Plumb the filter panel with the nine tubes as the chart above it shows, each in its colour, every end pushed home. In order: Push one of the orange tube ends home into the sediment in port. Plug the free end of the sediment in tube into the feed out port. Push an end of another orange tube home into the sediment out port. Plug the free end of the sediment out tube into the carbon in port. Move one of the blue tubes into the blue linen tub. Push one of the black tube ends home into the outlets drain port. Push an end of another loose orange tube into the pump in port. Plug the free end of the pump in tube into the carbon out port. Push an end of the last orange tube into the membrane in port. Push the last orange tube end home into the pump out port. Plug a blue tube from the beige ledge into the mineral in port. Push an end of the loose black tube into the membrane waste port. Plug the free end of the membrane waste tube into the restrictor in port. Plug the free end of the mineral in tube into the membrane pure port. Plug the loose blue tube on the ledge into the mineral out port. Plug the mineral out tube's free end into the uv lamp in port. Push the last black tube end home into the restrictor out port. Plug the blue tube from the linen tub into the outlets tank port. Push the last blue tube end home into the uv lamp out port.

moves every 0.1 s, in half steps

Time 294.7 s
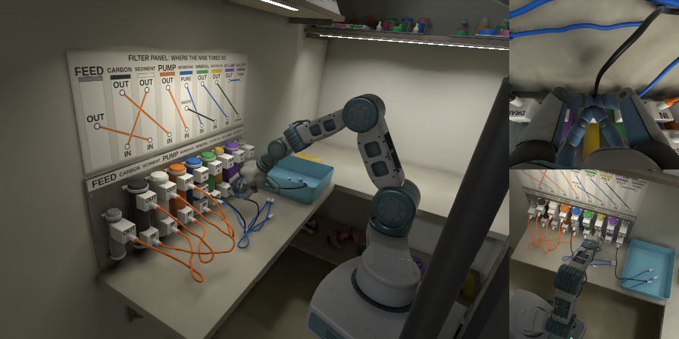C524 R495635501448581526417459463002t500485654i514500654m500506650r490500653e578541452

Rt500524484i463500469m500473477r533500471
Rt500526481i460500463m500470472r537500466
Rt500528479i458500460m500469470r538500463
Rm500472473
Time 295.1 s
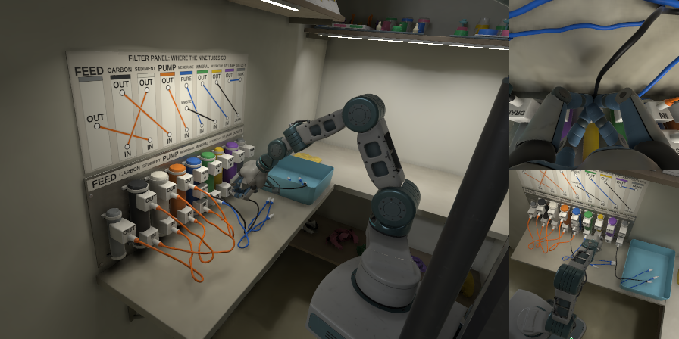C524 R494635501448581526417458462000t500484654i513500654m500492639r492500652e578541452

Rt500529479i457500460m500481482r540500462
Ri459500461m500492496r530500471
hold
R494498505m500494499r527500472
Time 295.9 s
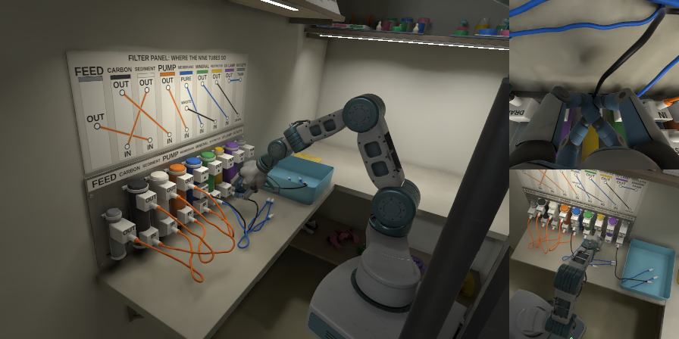C524 R494635501447581526417458462000t500483654i512500654m500486632r500500647e578541452

R496500499
R498498499
hold
R499498502
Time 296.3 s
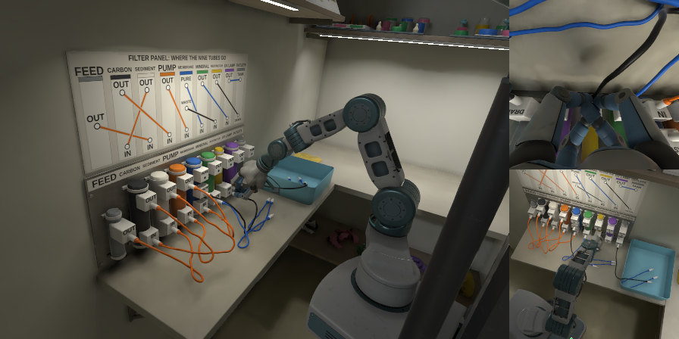C524 R494635501447580527418458462000t500483654i511500654m500485632r500500647e578541452

R496500502t500527482i464500469m500500505r522500480
Rt500523486i470500476m500506509r516500486
R495500504t500518490i477500483m500512513r510500492
Rt500521488i473500480m500508511r514500489
Rt500524485i469500475m500504507r519500484
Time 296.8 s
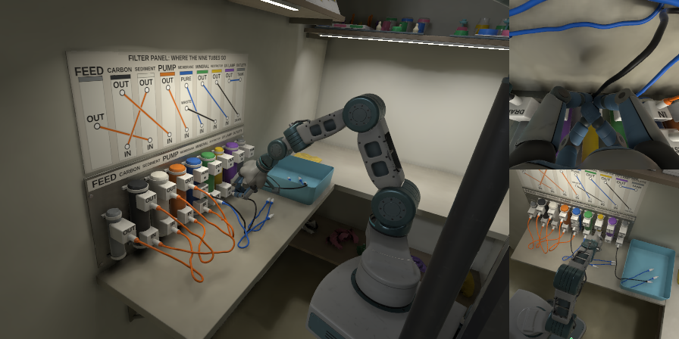C524 R494635501447581527417458462000t500483655i512500654m500486633r499500648e578541452

R499500502t500527482i465500469m500500504r523500479
R499500504t500530479i461500464m500497501r526500475
R499502504t500532477i460500461m500495499r527500472
R502504501
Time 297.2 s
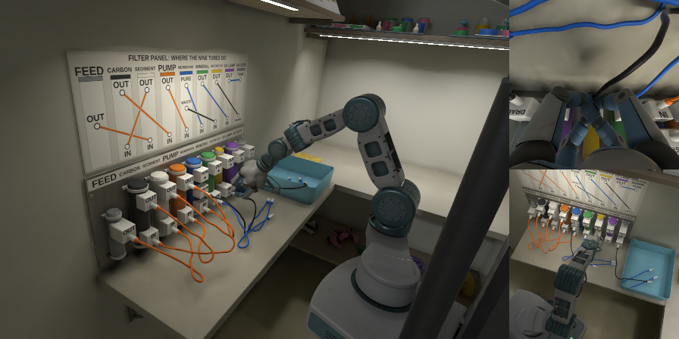C524 R494635501447581527417458462000t500483655i511500654m500485632r500500647e578541452

R500504500m500496500r527500473
R496500499t500530479i462500465m500498502r525500476
R494498501t500526484i467500473m500504507r519500483
Rt500521488i473500480m500509511r513500489
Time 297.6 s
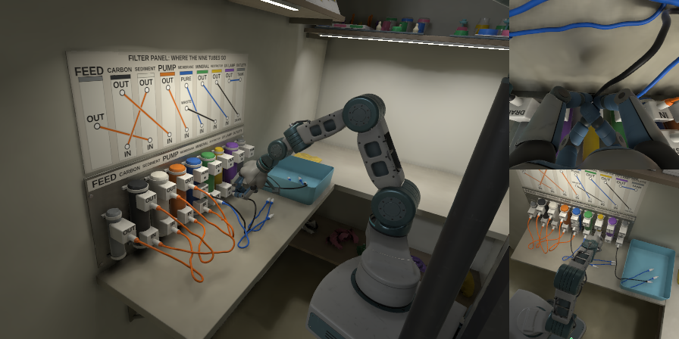C524 R494635501447581527417458462000t500482655i511500654m500485632r500500647e578541452

R495500504t500519489i476500482m500511512r511500491
R493500502t500523486i471500477m500506509r516500487
R496500499t500526484i467500472m500502506r521500482
R497502500t500529480i463500466m500498502r525500477
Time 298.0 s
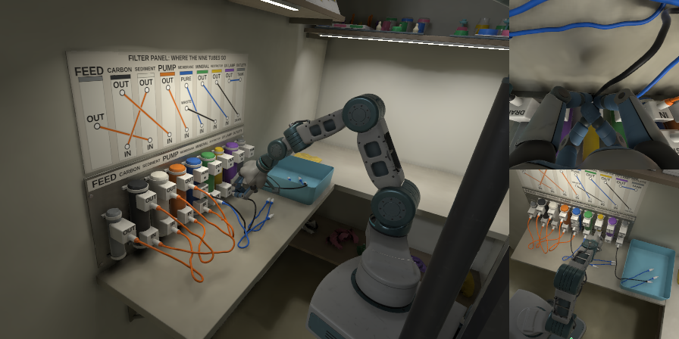C524 R494635501447581527417458462000t500482655i511500654m500486633r499500648e578541452

R498502503t500532477i460500461m500495499r528500472
Rr527500473
R495500504m500496500
R494500505
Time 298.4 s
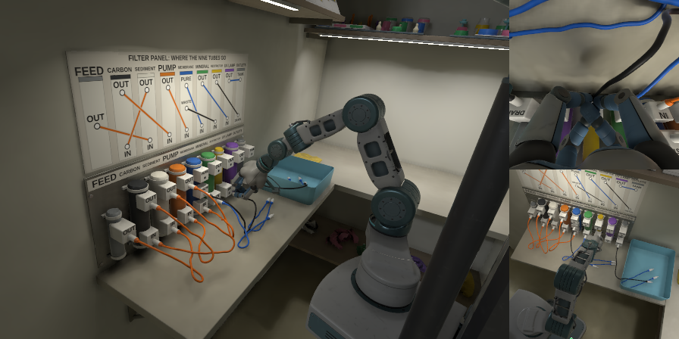C524 R494635501447581526417458462000t500482655i511500654m500485632r500500647e578541452

R493500502
R494502501
R496502502
R496500502
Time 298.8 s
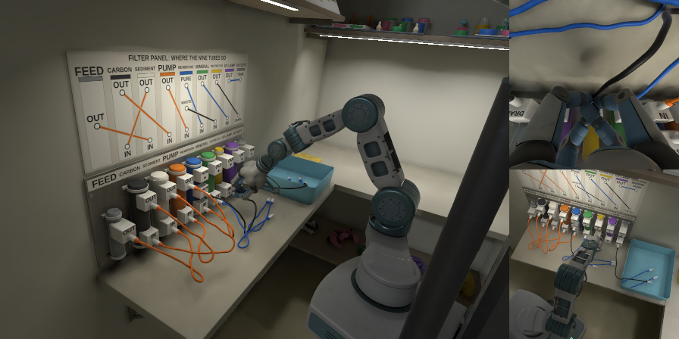C524 R494636501447581527417458462000t500482655i511500654m500485632r500500647e578541452

R495498504
R493500502
R492500504
R493500502
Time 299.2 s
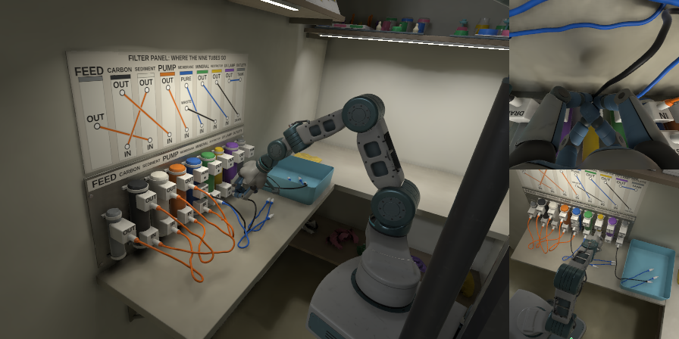C524 R494636501447581526417458462000t500482655i511500654m500485632r500500647e578541452

R493498499
hold
R494500501
hold
R493500502
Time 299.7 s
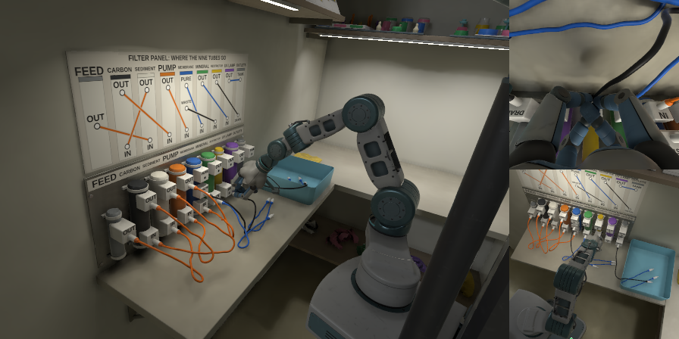C524 R494635501447581527417458463000t500482655i511500654m500484632r500500647e578541452

R492500501
R493498499
R494498498
hold
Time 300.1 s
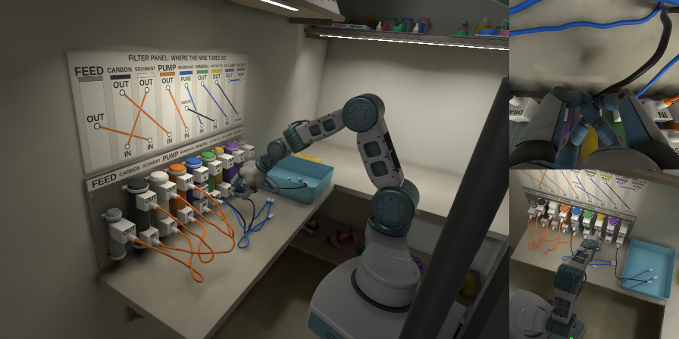C524 R494635501447581527417458462000t500482655i511500654m500484632r500500647e578541452

R496500502
R495500504
R492500504t500494503i508500504m500528526r487500511
hold
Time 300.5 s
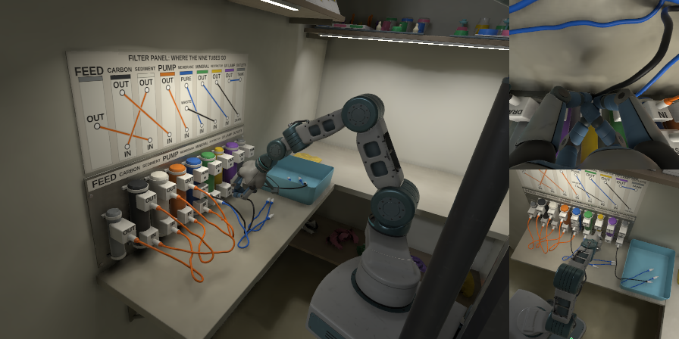C524 R493635501447580527417458462000t500480656i512500654m500488638r495500652e577541452

Rm500527524r489500509
R499500502502500501500m500517514r501500502
R500500500500500500500m500505505r507500499
Rm500498502r507500499
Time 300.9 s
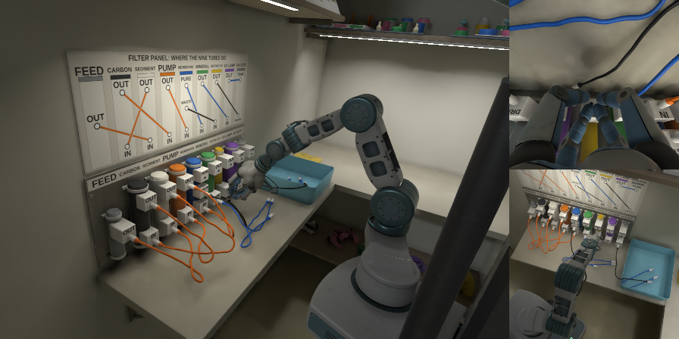C524 R493635501447580527417458462013t500477658i518500657m500509657r487500659e577541452

Rt500505498i493500497m500494497r510500495
Rt500521489i471500482m500473480r532500478
Rt500532479i456500464m500458459r547500457
Rt500531477i456500457m500454450r550500447
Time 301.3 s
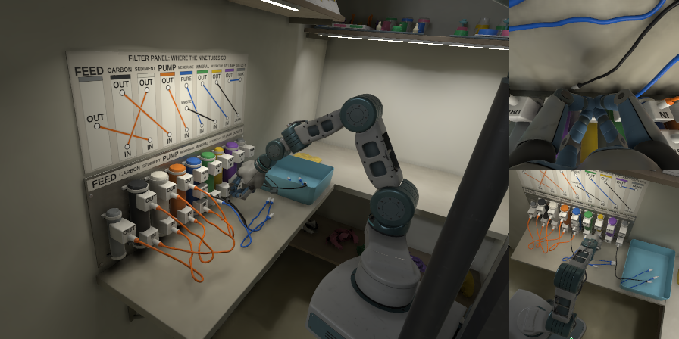C524 R493635501447580527417458462000t500492650i511500654m500506656r490500658e577541452

Rt500519486i461500464m500458457r546500454
Rt500489508i505500504m500501502r502500500
Rt500490508m500502502
Rt500492506i504500503r502500500
Rt500500502i500500501
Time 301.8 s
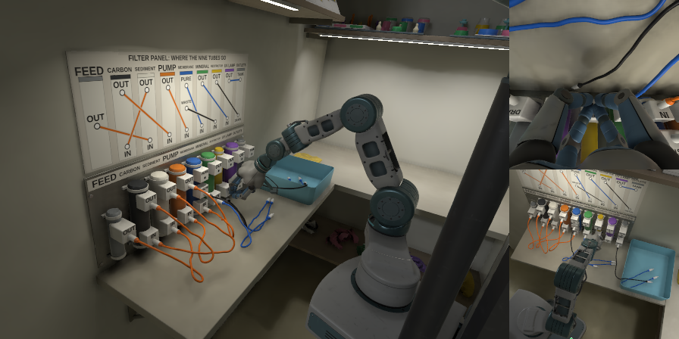C524 R493635501447580527417458462006t500483657i515500657m500509658r487500660e577541452

Rt500503500i498500500m500499499
Rt500504500i497500500
Rt500504500i497500500
Rt500496500i504500499m500508499r495500498
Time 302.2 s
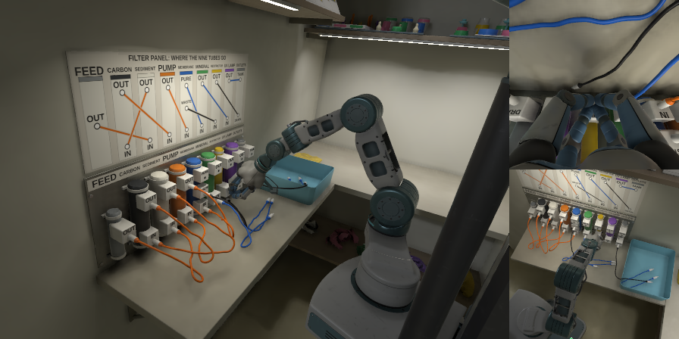C524 R493635501447580527417458462003t500488657i514500658m500509658r487500660e577541452

R504500498496502502500t500489500i511500499m500517499r486500498
R508502496491506505500
R515504494484512508500r491500499
R520506490479516511500i503500500m500504500
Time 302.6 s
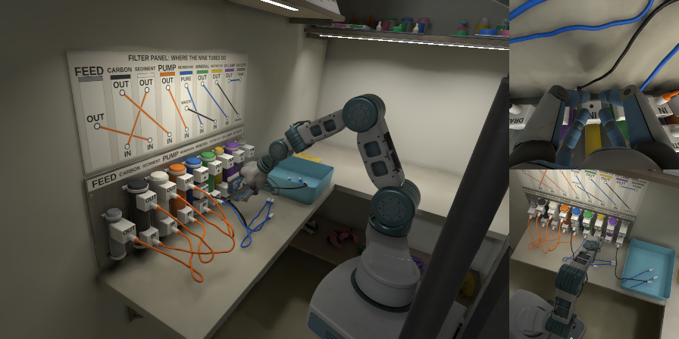C524 R495636500445580523417452471029t500477657i524500657m500525657r475500658e579541453

R523508487472518514500
R525508487469520514500r501500500
R524510488467522513500m500499500
R521510489465524516500
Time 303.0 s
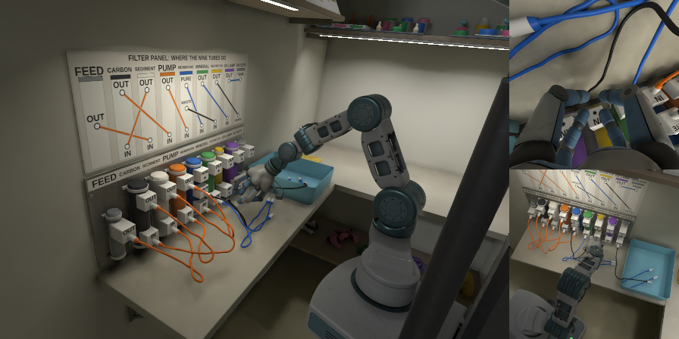C524 R500638497440579514420440497030t500476657i525500657m500525657r475500658e583541455

R516512492457526517500i499500500
R511512496451530518500
R503516500451528515500r501500500
R497518498455524513500m500499501
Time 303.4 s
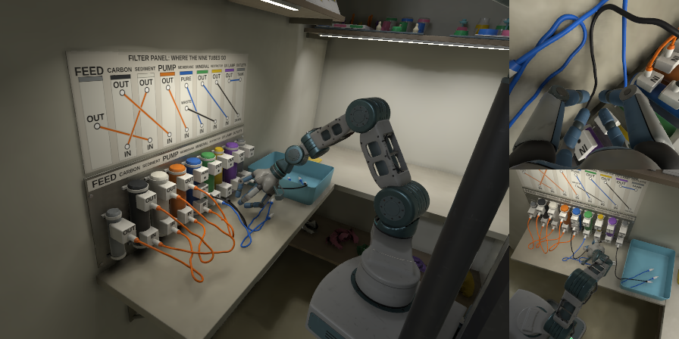C524 R501641496433574501431436534029t500476657i524500657m500524657r476500658e585544461

R488522496468516508500
R485522493484508505500
R482524491494504501500
R483522492
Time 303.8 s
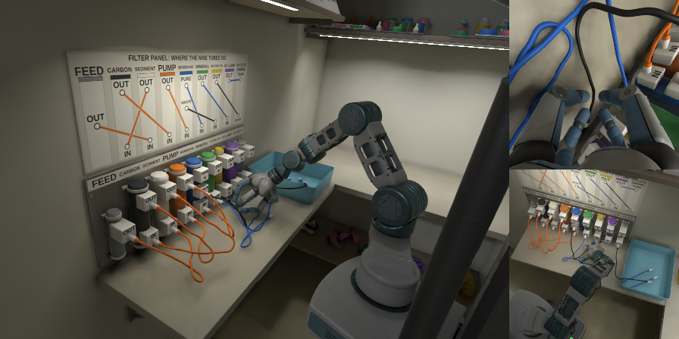C524 R498645494430572497435439546028t500476657i524500657m500524658r476500658e582548466

R485518493500500500500
R491512495
R496504499
R498500499
hold
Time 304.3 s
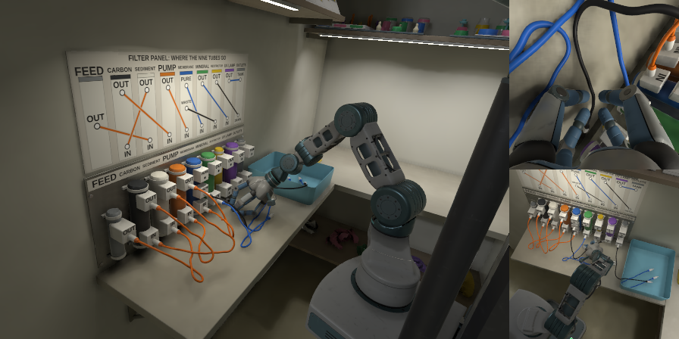C524 R496648493430572497435439546028t500476657i524500657m500524658r476500658e579549467

hold
Rt500505500i496500500m500494500r505500500
hold
Rt500505500i496500500r505500500
Rt500502499i497500499m500495498r505500498
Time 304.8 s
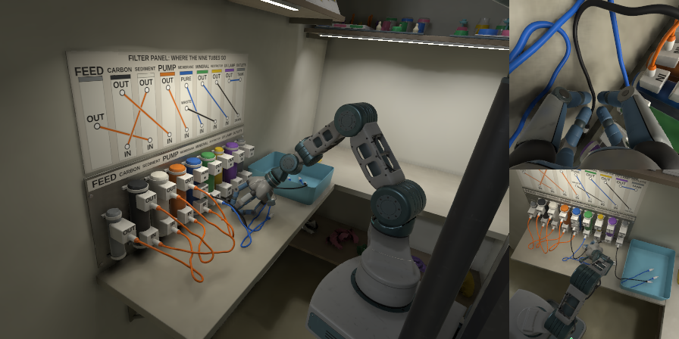C524 R496648493430572497435439546018t500481657i520500657m500519658r480500658e579549467

Rt500511495i484500492m500483491r517500491
Rt500501500i498500500m500501500r501500500
Rt500502502i499500502m500501502r501500502
Rt500508496i487500493m500486492r513500493
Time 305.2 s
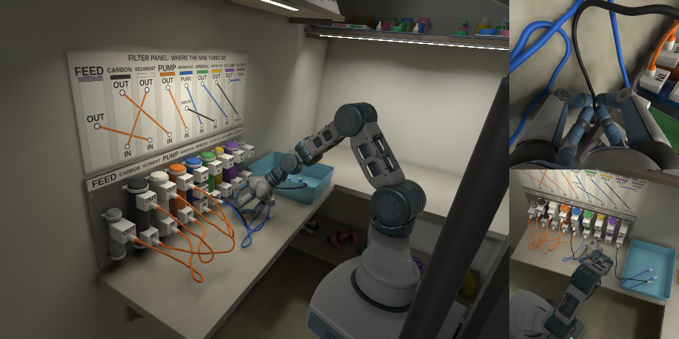C524 R496648493430572497435439546012t500484657i517500656m500515657r485500656e579549467

Rt500524484i465500475m500464474r534500475
Rt500531476i456500461m500455460r543500461
Rt500531477i456500460m500455458r544500458
Rt500531476i456500459m500455456r544500457
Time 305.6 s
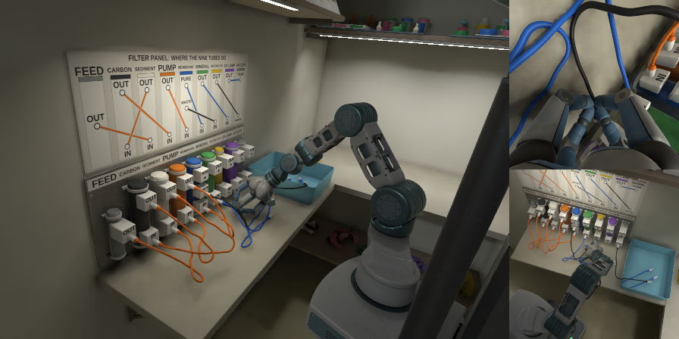C524 R496648493430572497435439546003t500488654i512500654m500511655r490500655e579549467

R503500500
R507500498501504496500
R514500495502508491500
R519500492504512485500
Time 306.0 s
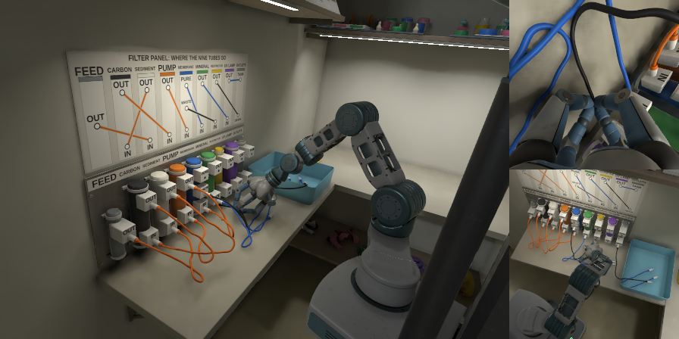C524 R497648493432574500435441547003t500488654i512500654m500511655r490500655e579548465

R526500490506516482500
R529500489508520481500
R531500489508520481500
R531500489508520481500
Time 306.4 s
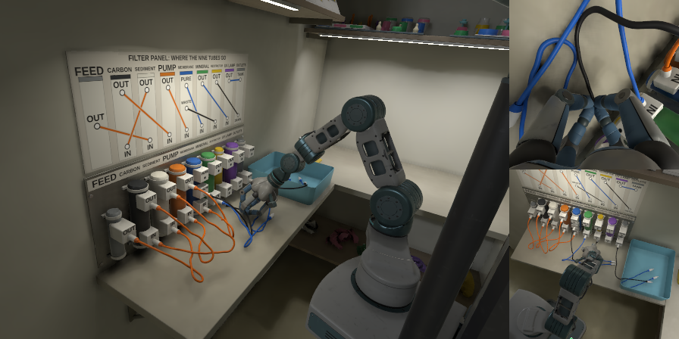C524 R504648491443582511434447553003t500488654i511500654m500511655r490500655e580542456

R531500489508520481500
R530500491509522482500
R530502491511522483500
R529502489509520485500
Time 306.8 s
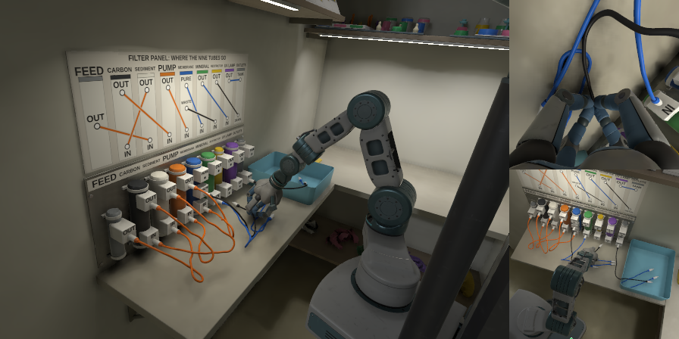C524 R511648490457587525437451560003t500488654i511500654m500511655r490500655e580538448

R525500491508518486500
R518500494507514491500
R510500497505508494500
hold
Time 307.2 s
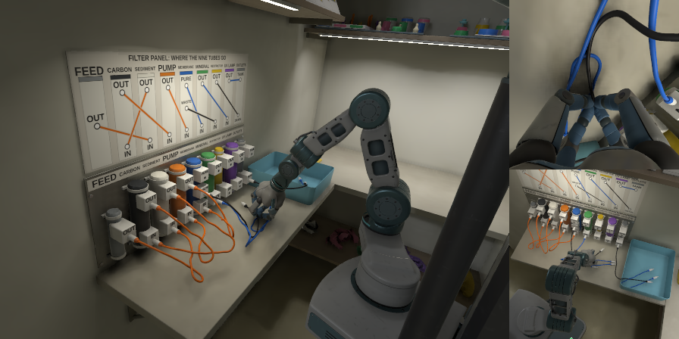C524 R515648488466588533439453564003t500488654i511500654m500511655r490500655e579536445

hold
hold
Ri457500460m500455456
Rt500525483i464500470m500462467r537500468
Rt500508494i484500490m500483488r516500488
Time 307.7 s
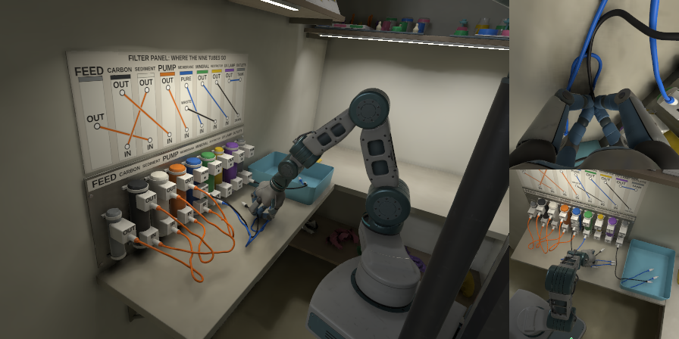C524 R515648489466588533439453564003t500488654i512500654m500511655r490500655e579536445

Rt500493502i506500502m500506501r493500501
Rt500489503i511500504m500512503r488500503
Rt500488503i512500504m500514503r486500503
Rt500493502i510500503r491500502
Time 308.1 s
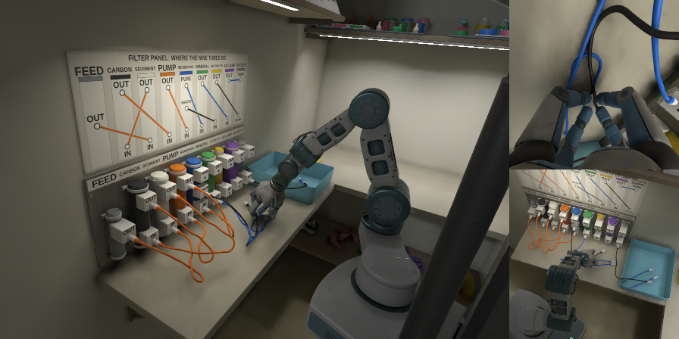C524 R515648489466588533439453564022t500479657i520500657m500519657r481500657e579536445

Rt500499501i503500501m500503501r497500501
Ri499500500
Rt500502500
hold
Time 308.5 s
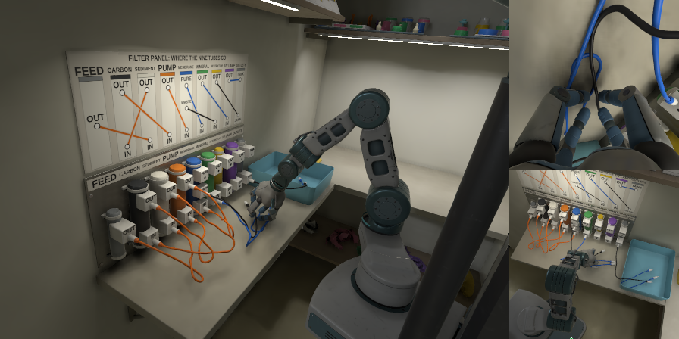C524 R515648489466588533439453564026t500477658i523500658m500523658r477500658e579536445

hold
hold
R503494500
R506486499
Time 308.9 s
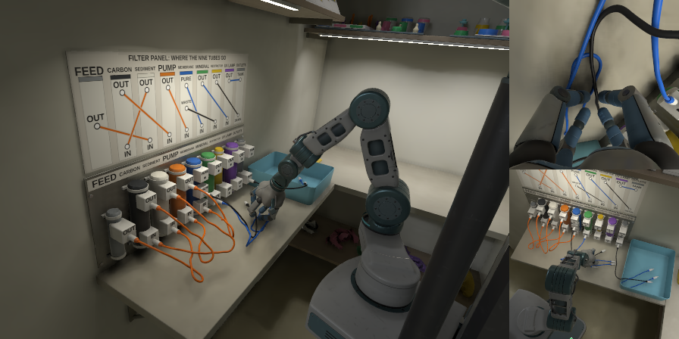C524 R515648489466588533439453564026t500478658i522500658m500523658r477500658e579536444

R510472500
R512462504500500497500t500502500i498500500m500498500r502500500
R509460515496502489500t500505498i494500498m500494498r506500498
R502464527494504482500t500501500i499500500m500498500r502500500
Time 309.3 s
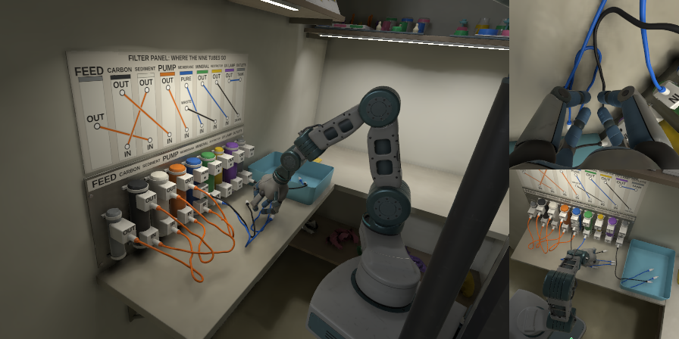C524 R518641490469590532438455565022t500480658i520500657m500521658r479500657e584534443

R495470536493504477500
R491474541492506471500
R490476543491506470500m500501500
R490478543492506471500
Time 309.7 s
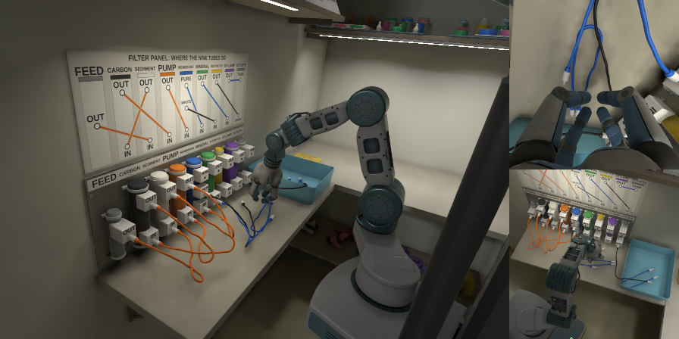C524 R517635498488596527434472569021t500480658i520500657m500520658r480500657e576536447

R494482534494504478500
R494488521497504485500
R497494510499502492500
hold
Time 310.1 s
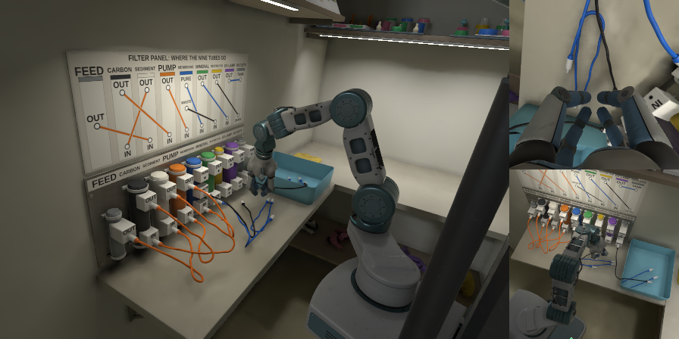C524 R516632503501597524433483572022t500479658i521500657m500520657r480500658e568538450

hold
Rt500502500i498500500m500498500r502500500
Rt500506498i493500497m500493497r507500497
Rt500502500i498500500m500498500r502500500
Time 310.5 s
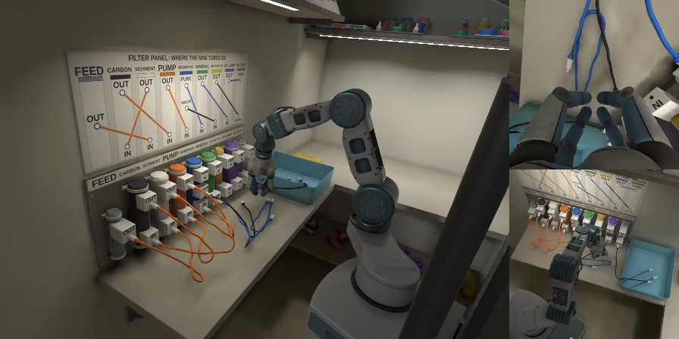C524 R516632503501597524432483572018t500482657i519500657m500519657r482500657e568538450

hold
Rr498500501
Rt500499500
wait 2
R498502503503498502500e506506502
R492504507506494505500
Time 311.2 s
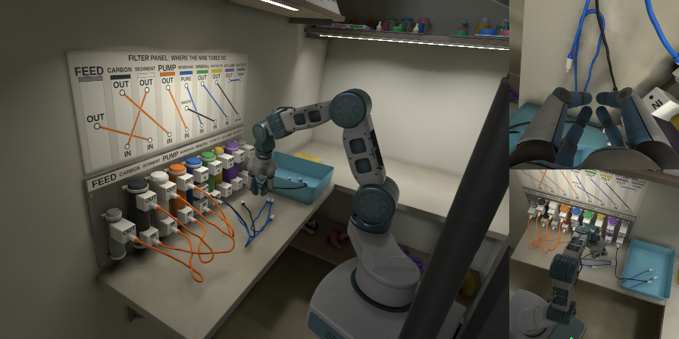C524 R515632503500597525432482571017t500482657i518500657m500518657r482500657e568539450

R489508511513490510500
R483512515517486514500
R481514518519484515500
R480514520521484516500
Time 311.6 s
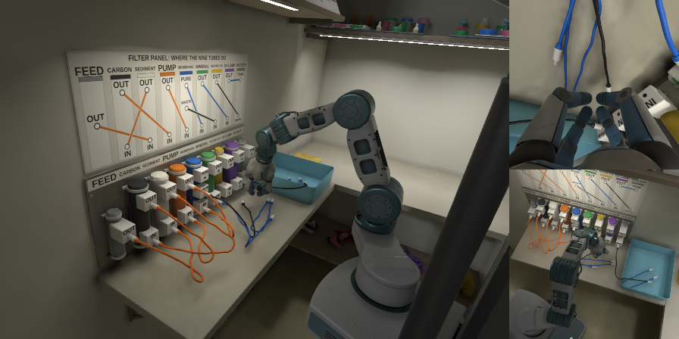C524 R512634507489593535428468562017t500482657i518500657m500518657r482500657e571539449

R478516521522482517500
R478516521523482516500
R480514520523484516500
R481512518522486514500
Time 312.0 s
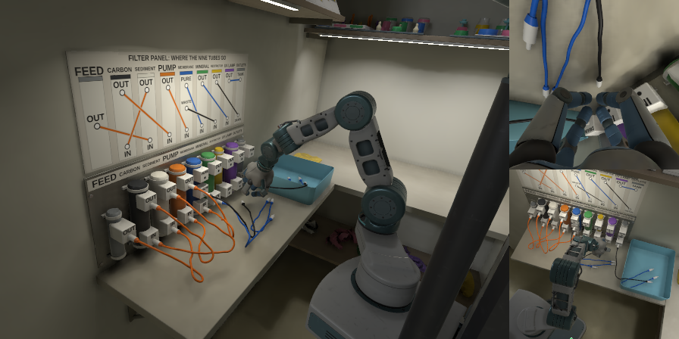C524 R507637511474584547426451546017t500482657i518500657m500518657r482500657e571540449

R486510512517490511500
R491506508511494506500
R495502504506496502500
hold
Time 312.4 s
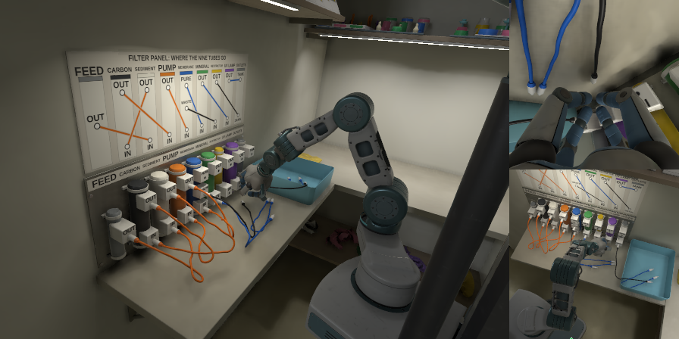C524 R504639514467578553426444537017t500482657i518500657m500518657r482500657e570541449

hold
hold
hold
R497510500504500501500t500498500i503500500m500503500r497500500
R494522498508500499500
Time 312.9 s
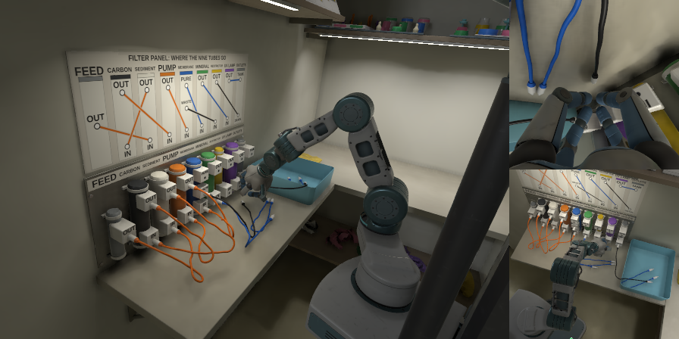C524 R504639514467577554426443536018t500481657i519500657m500519657r482500657e570541449

R491534498512502497500i502500500m500502500
R490540497515502497500
R491540495511500499500
R494532498507500501500
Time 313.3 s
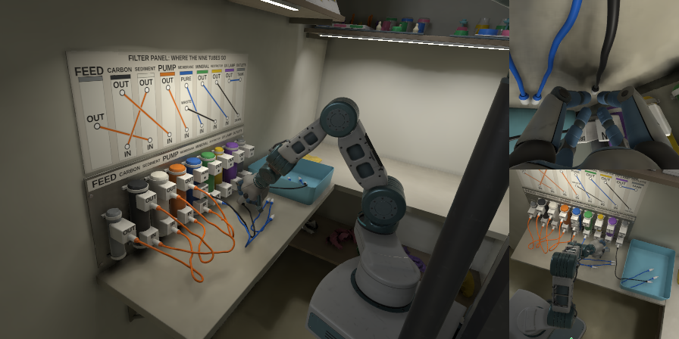C524 R502647513469573561425441532022t500480657i521500657m500520657r479500657e561545449

R497520500503500500500
R498512499
R498506499
hold
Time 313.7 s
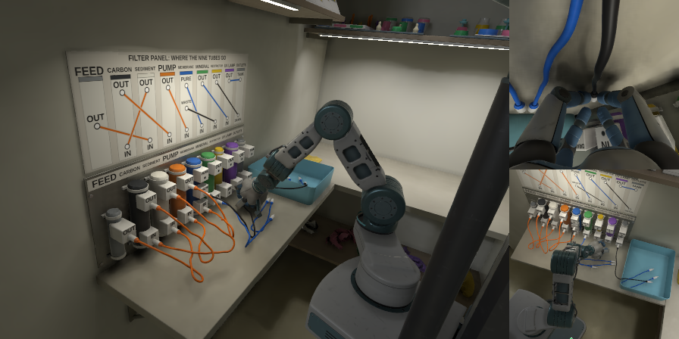C524 R502650513469572562425441531022t500480657i521500657m500520657r479500657e558547450

hold
hold
R500504500
R500506500t500505500i495500500m500495500r505500500
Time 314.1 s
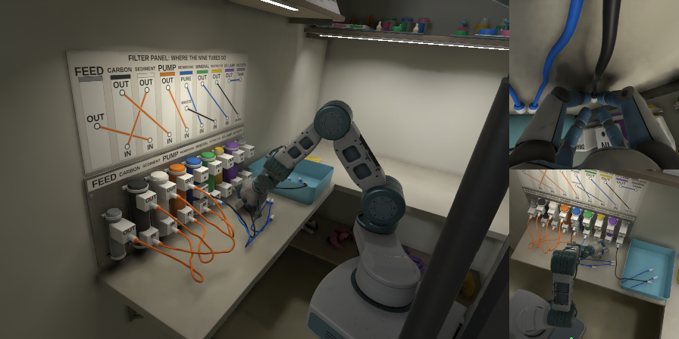C524 R502651513469572562425441531021t500480657i520500657m500520657r479500657e558547450

R500506500
hold
Rt500514493i478500488m500480489r520500489
Rt500527483i460500471m500463473r537500473
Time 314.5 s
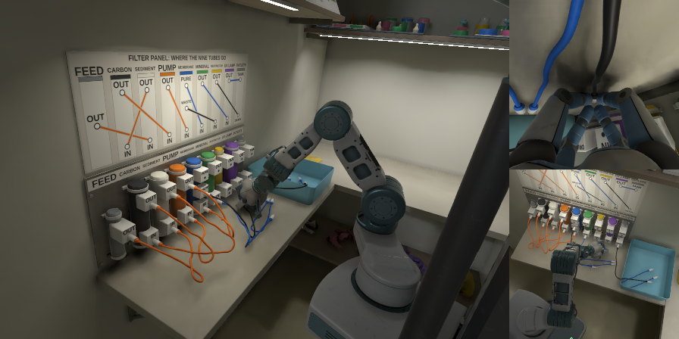C524 R502651513469572562425441531007t500484657i517500657m500510654r490500654e558547450

Rt500537471i449500452m500455456r545500456
Rt500535473m500459460r541500460
Ri452500455
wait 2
R502498501
